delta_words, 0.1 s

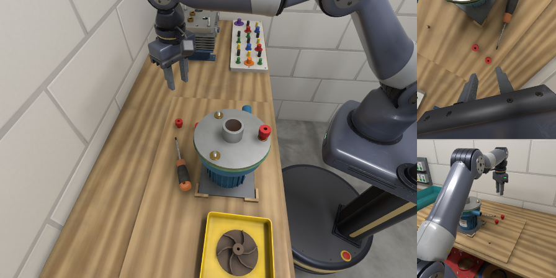R -86 372 499, 0 100 0, -69 0 -73, 38. Base. Camera 596, 0 78 62, 100 0 0

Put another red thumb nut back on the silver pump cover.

R left 19 down 45 away 15 ccw 16
